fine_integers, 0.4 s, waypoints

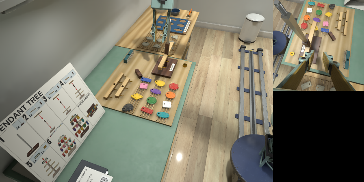R 886 -75 1034, -6 34 -94, 99 10 -3, 37. Base. Camera 605 1036 1656, 26 -68 -68, -93 -36 0
88568,-7466,103397,-19145,-21069,-3120,3654,0,0,0

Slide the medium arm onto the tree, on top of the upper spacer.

97311,-3917,98778,-19349,-23393,-968,3653,3,4,0
